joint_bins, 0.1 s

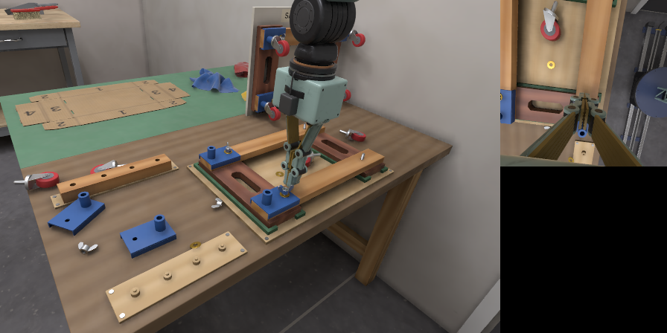R joints 4 44 112 1 24 -95, 748 -51 893, 0 1 -100, -100 1 0, 0. Torso joints 180. Base. Camera 358 417 1297, 64 -55 -54, -62 -78 7

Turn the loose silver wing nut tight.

127 127 132 128 125 129 0 128 128 128 128
